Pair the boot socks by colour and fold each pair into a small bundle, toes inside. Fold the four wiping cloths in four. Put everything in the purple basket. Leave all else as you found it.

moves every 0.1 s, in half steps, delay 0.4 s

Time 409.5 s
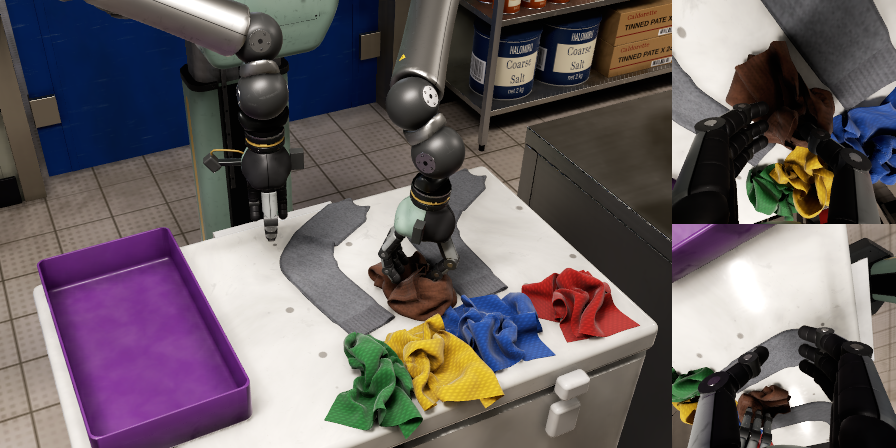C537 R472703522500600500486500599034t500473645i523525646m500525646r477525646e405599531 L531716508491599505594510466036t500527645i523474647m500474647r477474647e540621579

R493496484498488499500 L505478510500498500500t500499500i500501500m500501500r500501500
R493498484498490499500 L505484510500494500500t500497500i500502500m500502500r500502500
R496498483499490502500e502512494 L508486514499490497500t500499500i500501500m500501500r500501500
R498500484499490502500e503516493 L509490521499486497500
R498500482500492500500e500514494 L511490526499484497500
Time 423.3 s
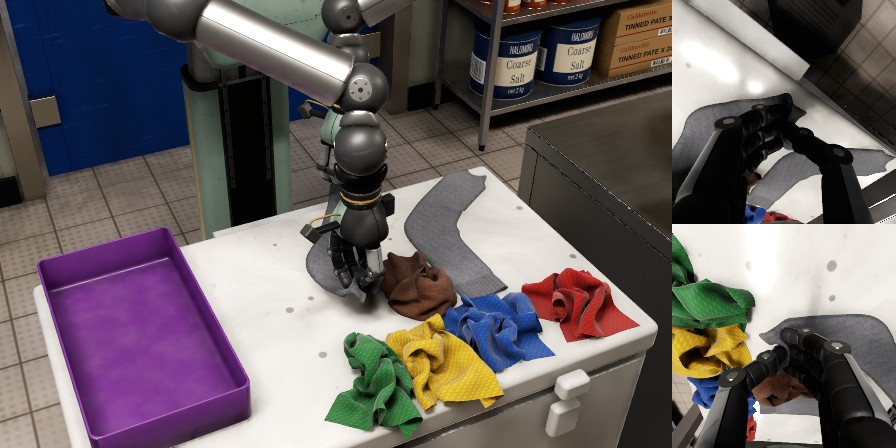C537 R509709497502600499445503584000t500495643i523505645m500512647r477504644e444615533 L503709566500600500557500582000t500507642i523493644m500489646r477493644e563608594

R505470515499502497500 L514472514t500496498i500501500e503462527
R509484514498504495500 L516486515
R521496519 L524494520500498500500
R537500527499504497500 L534498528
R557498537498504495500 L546498537500498500500
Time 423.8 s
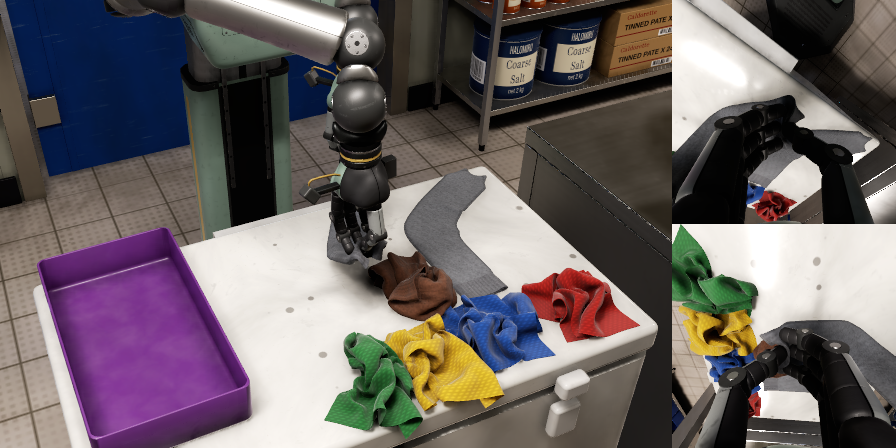C537 R510695501505600497447505585000t500495643i523504645m500512647r477504644e440606534 L506695568500600500557500582000t500507642i523493644m500489646r477494645e566597602

R568498541 L554500544
R573500543498502495500 L557500548
R576500547496504494500 L559498546501498498500e545504562
R571500543496504494500 L554498544e540504563
R563498537498502495500 L545498539e535508554
